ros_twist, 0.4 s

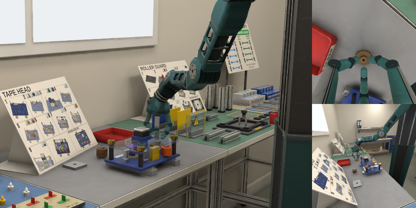R 336 -447 892, 0 0 -100, -87 49 0, 27, tips 0 -22 152, 19 11 152, -19 11 153. Base. Camera 201 1552 1401, 7 -98 -19, -100 -8 3

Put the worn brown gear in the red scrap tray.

twist: {linear: {x: 0.000, y: -0.001, z: -0.043}, angular: {x: 0.00, y: 0.00, z: 0.00}}
gripper: {position: 0.027}
thumb: {thumb_x: 0.000, thumb_y: 0.000, thumb_z: 0.000}
index: {index_x: 0.000, index_y: 0.000, index_z: 0.000}
middle: {middle_x: 0.000, middle_y: 0.000, middle_z: 0.000}
cmd_vel: {linear: {x: 0.000, y: 0.000}, angular: {z: 0.000}}
